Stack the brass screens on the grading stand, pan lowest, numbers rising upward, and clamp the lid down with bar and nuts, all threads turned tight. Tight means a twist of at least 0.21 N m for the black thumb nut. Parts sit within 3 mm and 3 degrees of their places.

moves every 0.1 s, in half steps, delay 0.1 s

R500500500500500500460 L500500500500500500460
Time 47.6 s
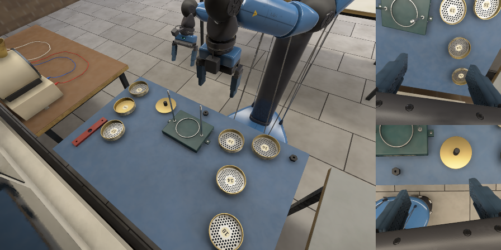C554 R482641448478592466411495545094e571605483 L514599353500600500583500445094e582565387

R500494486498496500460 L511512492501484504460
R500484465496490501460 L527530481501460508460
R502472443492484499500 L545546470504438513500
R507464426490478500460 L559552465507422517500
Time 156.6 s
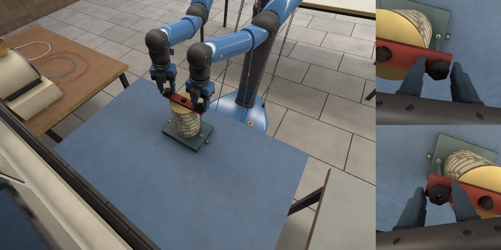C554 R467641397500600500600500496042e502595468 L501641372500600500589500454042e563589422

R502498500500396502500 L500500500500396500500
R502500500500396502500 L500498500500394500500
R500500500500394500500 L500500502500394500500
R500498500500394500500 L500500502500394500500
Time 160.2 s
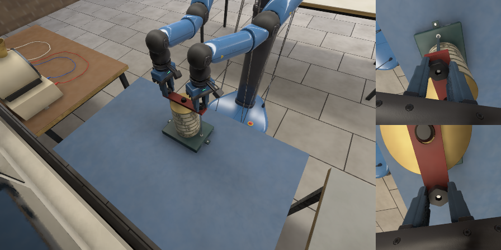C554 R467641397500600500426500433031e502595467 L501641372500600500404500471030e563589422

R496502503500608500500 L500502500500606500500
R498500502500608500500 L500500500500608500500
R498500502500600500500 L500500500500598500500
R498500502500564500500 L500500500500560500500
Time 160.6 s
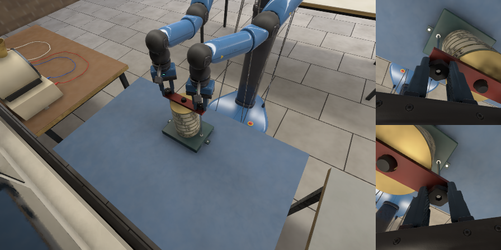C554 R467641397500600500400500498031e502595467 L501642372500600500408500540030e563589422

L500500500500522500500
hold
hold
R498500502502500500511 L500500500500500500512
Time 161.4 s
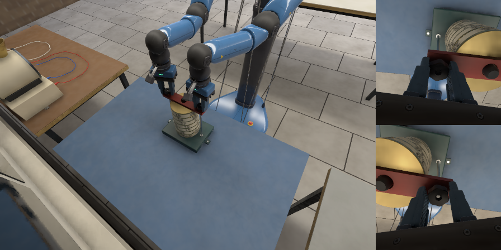C554 R467642397500600500403500525041e502595467 L501642372500600500423500564032e563589422

hold
R502498500500494500500 L500498502500492500500
R502498502500456500500 L500498502500454500500
R500498502498416500500 L500500502500416500500
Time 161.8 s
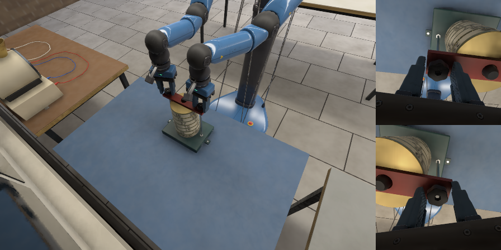C554 R467641397500600500402500519042e502595467 L501641372500600500418500558042e563589422

R500500500500398500500 L500500500500398500500
R500500500500394500500 L500500500500394500500
R500500500500394500500 L500500500500394500500
R500500502500394500500 L502500500500394498500
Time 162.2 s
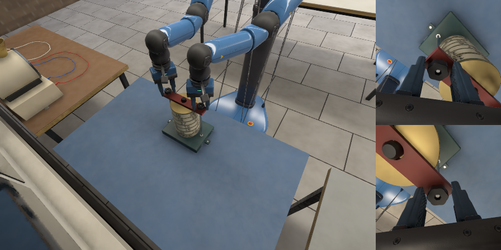C554 R467641397500600500411500454042e502595467 L501642372500600500400500495042e564589422

R500498500500394500500 L500498500500394498500
R500500500500396500500 L500498502500396500500
R500500500500396500500 L500500502500396500500
R502500502500394500500 L500500500500394500500
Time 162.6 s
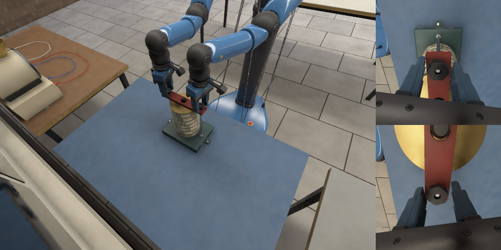C554 R466642397500600500471500404042e502595467 L501642372500600500434500425042e563589422

R502498502500394500500 L500498500500394500500
R500498500500394500500 L502498500500394500500
R500498500500394500500 L502500500500394500500
R500500500500394500500 L500500502500394500500
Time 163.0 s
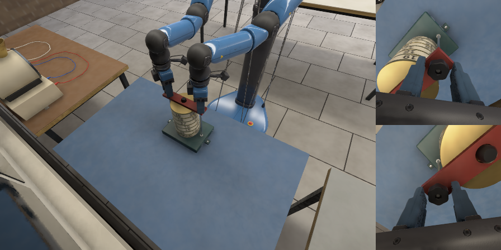C554 R467641397500600500558500418042e502595467 L501641372500600500519500402042e564590422

R500500500500394500500 L500500502500394500500
R500500502500394500500 L500500500500394500500
R500500502500394500500 L500500500500394500500
R500500500500396500500 L500498500500396500500
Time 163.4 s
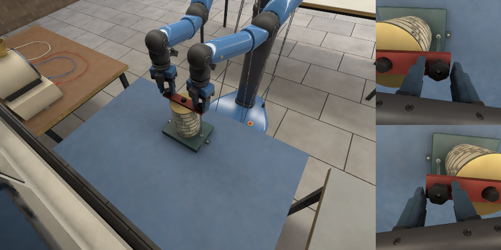C554 R467642397500600500597500476042e502595467 L501642372500600500578500438042e564590422

R500498500500396502500 L500498502500394500500
R500498500500394502500 L500498502500394500500
R502500502500394500500 L500500500500394500500
R502500500500394500500 L500500500500394500500
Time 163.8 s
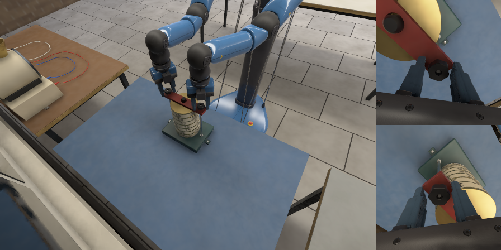C554 R467641397500600500579500561042e502595467 L501642372500600500597500523042e563589422

R500500500500394500500 L500500500500394500500
R500498500500394500500 L500498500500396500500
R500498502500394500500 L500498500500394500500
R500498502500402500500 L502500502500402500500
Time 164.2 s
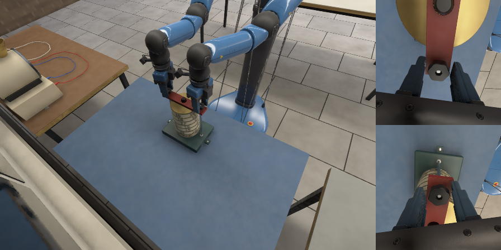C554 R467642397500600500521500598042e502595467 L501642372500600500559500580042e563589422

R500500500500440500500 L502500502500440500500
R500500500500478500500 L500500500500478500500
hold
R500500500500500500460 L500498500500500500460
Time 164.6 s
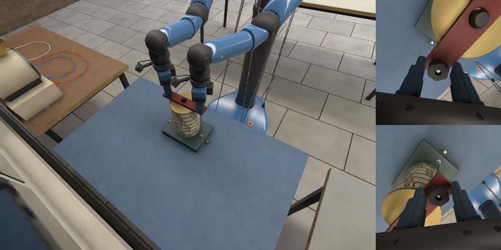C554 R467642397500600500473500596042e502595467 L501642372500600500516500599042e563589422

R500500500500502500460 L500498502500502500460
R500498500500502500460 L500498502500502500460
L500500500500500500462
R502498500500500500490
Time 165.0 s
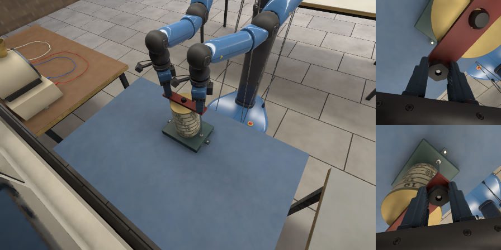C554 R466642397500600500474500597031e502594467 L501642372500600500516500599031e563589422

R502498500498500500490
R502498500498506500490 L500500500500508500500
R502498500500544500500 L500500500500544500500
R502498500500584500500 L500500500500584500500
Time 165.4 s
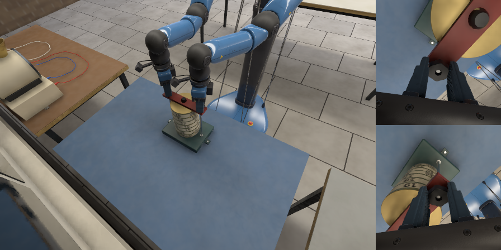C554 R466642397500600500480500598031e502595467 L501642372500600500522500597031e563589422

R502498500500602500500 L500500500500602500500
R502498500500606500500 L500500500500606500500
R502498500500608500500 L500500500500606500500
R502498498500608500500 L500500500500606500500
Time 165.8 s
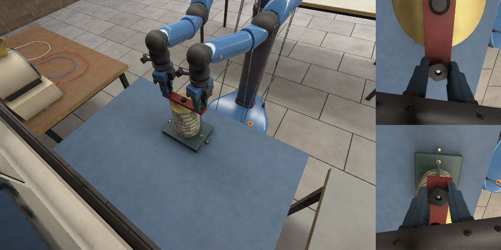C554 R466642397500600500554500584031e503595467 L501642372500600500584500555031e563589422

R502498498500606500500 L500500500500606500500
R500498498500606500500 L500500500500606500500
R500498498500606500500 L500500500500606500500
R499498496500606500500 L500500500500606500500
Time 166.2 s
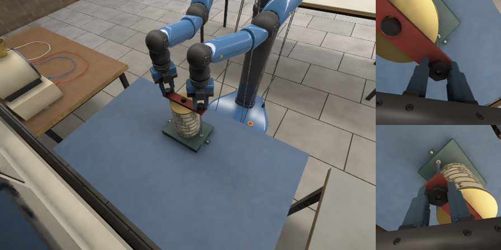C554 R467642397500600500598500520031e503595467 L501642372500600500597500478031e563590422

R499498496498606500500 L500500500500606500500
R499498496498606500500 L500500500502606500500
R497498496498608500500 L500500500502606500500
R497498496498608500500 L500500500500606500500
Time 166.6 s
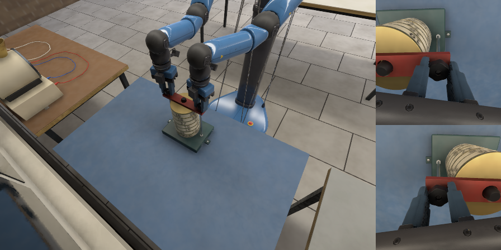C554 R467642397500600500588500452031e503595467 L501642372500600500559500420031e563589422

R497498496500606500500 L500500500500606500500
R495498497500606500500 L500500500500606500500
R496498499498606502500 L500500500500606500500
R496498499500608502500 L500500500500606500500
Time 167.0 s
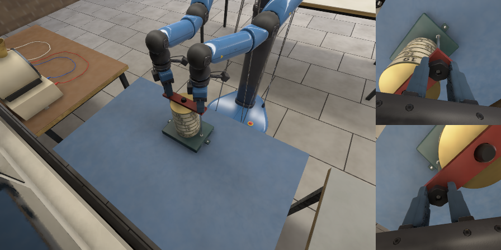C554 R467642397501600500526500403031e502595467 L501642372500600500483500401031e563590422

R496498499500608502500 L500500500500606500500
R496498499500606502500 L500500500500604500500
R496498501500606500500 L500500500500604500500
R496498501500606500500 L500500500500606500500
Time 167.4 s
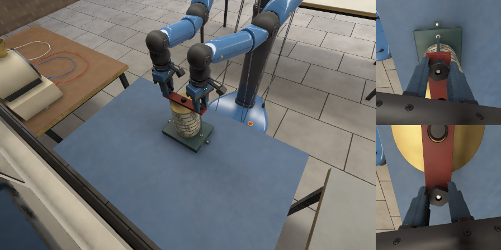C554 R467642397500600500448500415031e503595467 L501642372500600500418500443031e564590422

R496498501500608502500 L500500502500606500500
R496498503500608502500 L500500502500606500500
R498498502500606500500 L500500502500606500500
R498498502500598500500 L500500502500598500500
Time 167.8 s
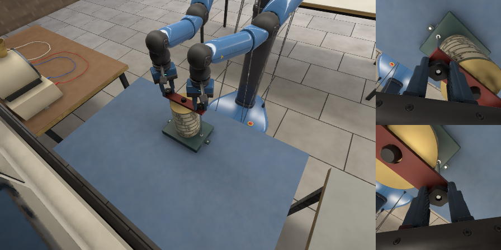C554 R467642397500600500402500479031e503595467 L501642372500600500402500520031e564590422

R498498502500562500500 L500500502500562498500
hold
hold
R500498502500500500500 L500500500500500500500
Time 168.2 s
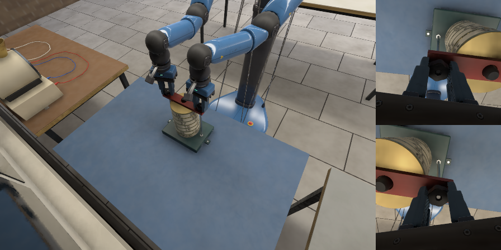C554 R467642397500600500403500526031e502595467 L501642372500600500422500563031e564590422

hold
hold
R500498502500500500511
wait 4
L500500502
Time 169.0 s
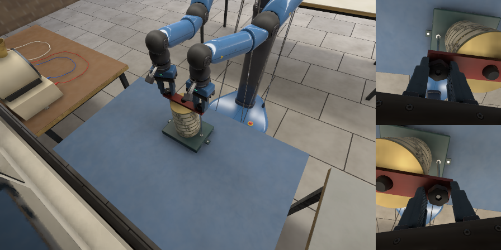C554 R467642397500600500403500526042e502595467 L501642372500600500422500563031e563590422

R500500500500492500500
R500500500500456500500
R500500502500416500500
R500500502500398500500
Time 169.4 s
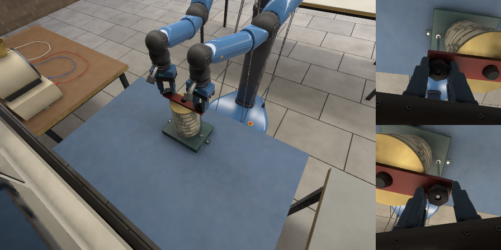C554 R467642397500600500401500512042e502595467 L501642372500600500422500563031e564590422

R500500500500394500500
R500498500500394500500
R500498500500394500500
R500498502500394500500
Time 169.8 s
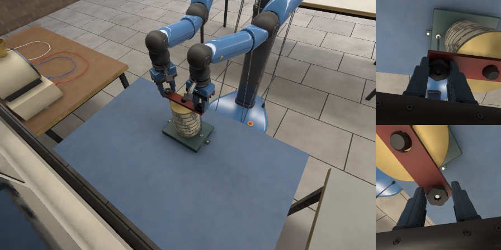C554 R467642397500600500428500430042e502595467 L501642372500600500422500563031e564590422

R500498502500394500500
R500500500500394500500
R500500500500394500500
R502498502500394500500
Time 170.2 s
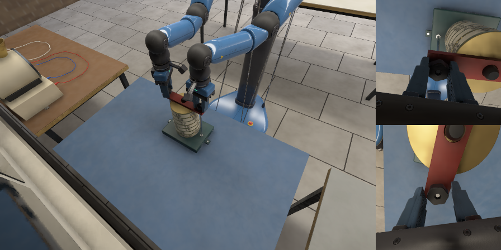C554 R466642397500600500501500400042e502595467 L501642372500600500422500563031e564590422

R502498502500394500500
R500500500500394500500
R500500500500394500500
R500498502500394500500
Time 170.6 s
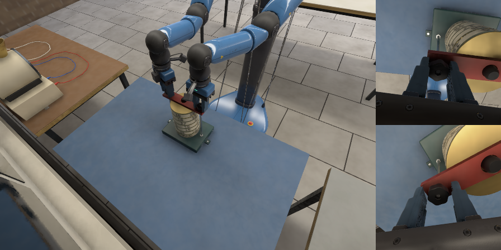C554 R467642397500600500573500431042e502595467 L501642372500600500422500563031e564590422

R500498502500394500500
R500500500500394500500
R500500500500396500500
R500498502500396500500
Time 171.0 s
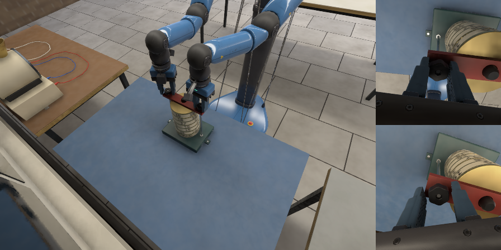C554 R467642397500600500600500495042e502595467 L501642372500600500422500563031e564590422

R500498502500394500500
R500500500500394500500
R500500500500394500500
R500498502500394500500
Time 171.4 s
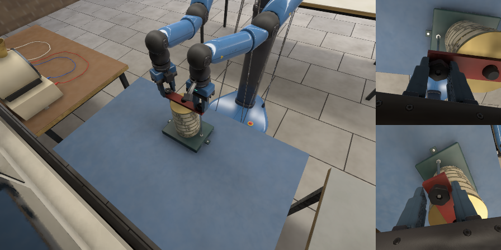C554 R467642397500600500573500568042e502595467 L501642372500600500422500563031e564590422

R500498502500394500500
R500498500498394500500
R500498500498402500500
R500500502500440502500
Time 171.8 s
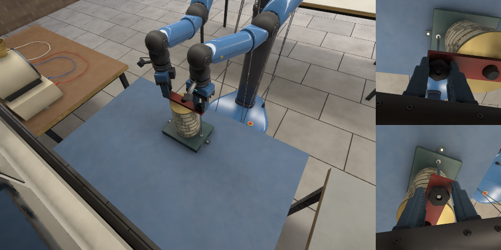C554 R467642397500600500501500600042e502595467 L501642372500600500422500563031e564590422

R500500502500478502500
R502500500500496500500
R502498500500502500460
R500498500500502500460
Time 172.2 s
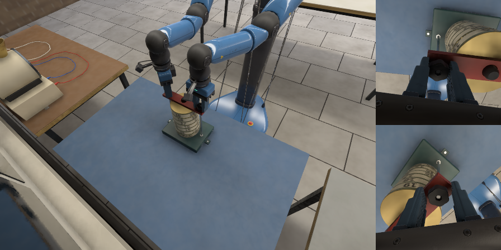C554 R467642397500600500474500597042e503595467 L501642372500600500422500563031e564590422

R500500502500500500460
hold
hold
R500498500500500500470
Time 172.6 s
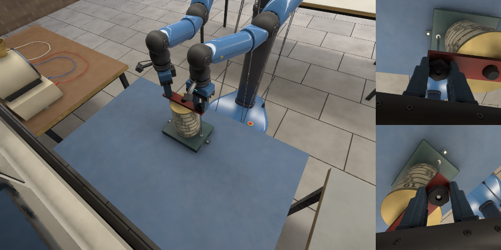C554 R467642397500600500474500597030e503595467 L501642372500600500422500563031e564590422

R500498500500508500500
R500498500500542500500
R500498500500578500500
R500498500500594500500
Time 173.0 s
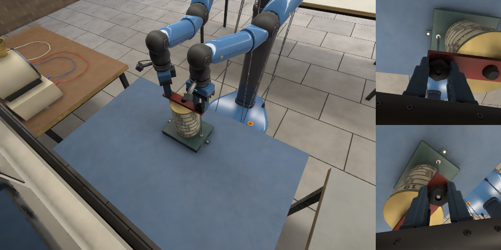C554 R467642397500600500488500599030e503595467 L501642372500600500422500563031e564590422

R500498500500598500500
R500498500498598500500
R500498500498598500500
R500498498498598500500
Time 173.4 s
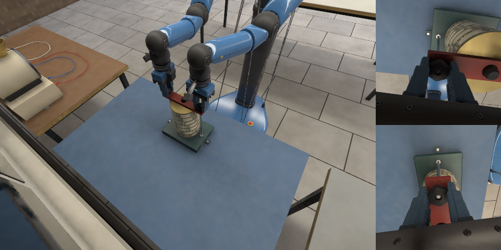C554 R467642397500600500564500577030e503595467 L501642372500600500422500563031e564590422

R500498498498598500500
R500498498498598500500
R500498498498598500500
R500498498498598500500
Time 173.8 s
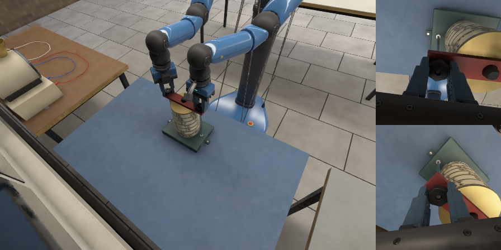C554 R467642397500600500599500512030e503595467 L501642372500600500422500563031e564590422

R500498498500598500500
R498498498500600500500
R498498498498600500500
R498498498500598502500
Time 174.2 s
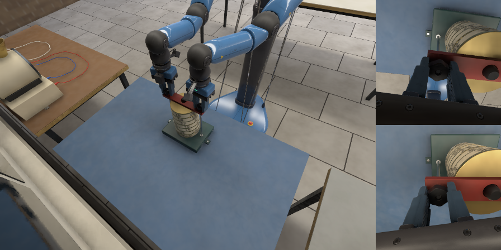C554 R467642397500600500586500449030e503595467 L501642372500600500422500563031e564590422

R498498498500598502500
R498498498500598502500
R498498498500596502500
R498498498500582502500
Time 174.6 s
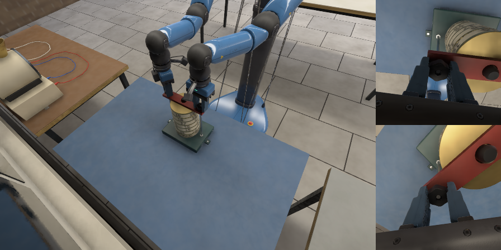C554 R467642397501600500529500404030e503595467 L501642372500600500422500563031e564590422

R498498498500566502500
R498498500500550502500
R496498501500538502500
R498498500500522502500
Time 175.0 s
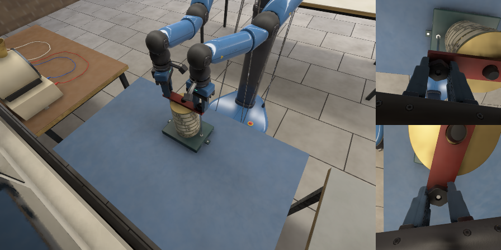C554 R467642397500600500478500402030e503595467 L501642372500600500422500563031e564590422

hold
hold
L500500502500500500511
hold
hold
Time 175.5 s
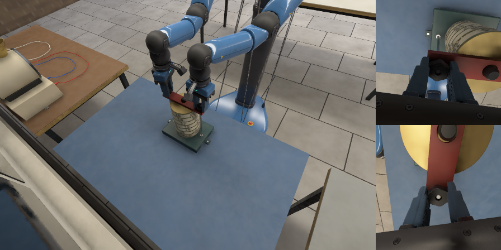C554 R467642397500600500469500405030e503595468 L501642372500600500422500563031e564590422

hold
hold
hold
L500498498500492500500
L500498498500456500500
